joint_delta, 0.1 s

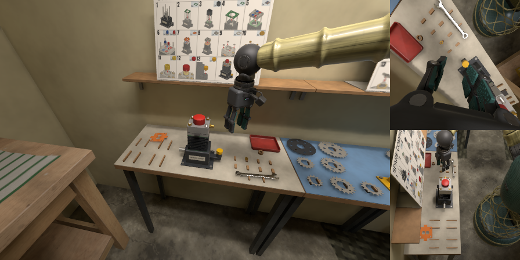R joints 144 38 50 114 -53 -75 32, 628 -148 197, 1 1 -100, -41 91 0, 47. Torso joints 443. Camera 138 1 509, 82 2 -57, 2 -100 0

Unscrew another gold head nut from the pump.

R516452511458546488582506 T499
